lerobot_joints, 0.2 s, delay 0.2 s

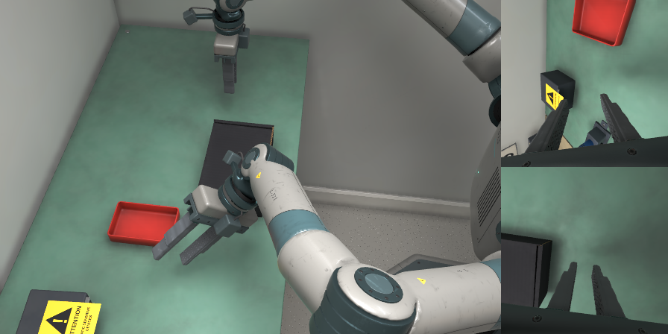R joints 119 24 -121 72 -59 82 32, 720 -207 112, 1 1 -100, 9 -100 -1, 27. L joints 126 35 -125 113 68 -79 19, 704 286 131, 60 37 -71, -60 -37 -71, 56. Torso joints 557. Base. Camera 449 742 1029, 14 -60 -79, -97 -22 0
{"right_j1.pos": 119.0, "right_j2.pos": 24.4, "right_j3.pos": -121.4, "right_j4.pos": 71.6, "right_j5.pos": -59.2, "right_j6.pos": 81.7, "right_j7.pos": 32.5, "right_grip.pos": 21, "left_j1.pos": 126.3, "left_j2.pos": 35.1, "left_j3.pos": -125.0, "left_j4.pos": 112.5, "left_j5.pos": 67.6, "left_j6.pos": -79.2, "left_j7.pos": 19.0, "left_grip.pos": 44, "t1.pos": 556.9, "forward.pos": 0.0, "left.pos": 0.0, "turn_left.pos": 0.0}

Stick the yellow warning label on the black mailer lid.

{"right_j1.pos": 118.9, "right_j2.pos": 24.4, "right_j3.pos": -121.5, "right_j4.pos": 71.3, "right_j5.pos": -59.2, "right_j6.pos": 82.0, "right_j7.pos": 32.3, "right_grip.pos": 21, "left_j1.pos": 117.6, "left_j2.pos": 41.7, "left_j3.pos": -125.7, "left_j4.pos": 104.6, "left_j5.pos": 48.4, "left_j6.pos": -77.9, "left_j7.pos": 3.9, "left_grip.pos": 27, "t1.pos": 556.9, "forward.pos": -0.1, "left.pos": 0.0, "turn_left.pos": 0.0}
